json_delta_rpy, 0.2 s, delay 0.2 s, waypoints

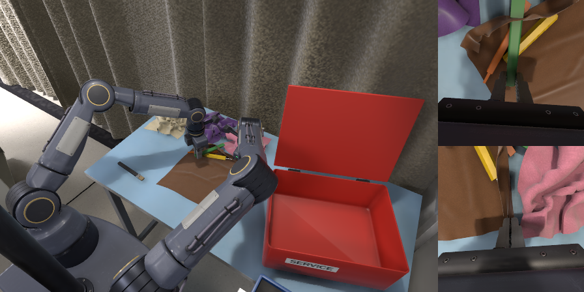R 653 -136 30, 17 13 -98, 98 0 17, 1. L 581 33 36, 0 0 -100, -50 -87 0, 15. Base. Camera -18 -448 868, 59 37 -72, 54 -84 0

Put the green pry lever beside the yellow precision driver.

{"right": {"position": {"x": 0.0, "y": 0.0, "z": 0.3}, "rotation": {"roll": -0.1, "pitch": 0.2, "yaw": 0.1}, "grip": 0.00}, "left": {"position": {"x": -1.1, "y": 1.7, "z": 10.0}, "rotation": {"roll": 0.2, "pitch": -0.2, "yaw": 2.8}, "grip": 0.09}, "base": {"forward": -0.1, "left": -0.1, "turn_left": 0.0}}
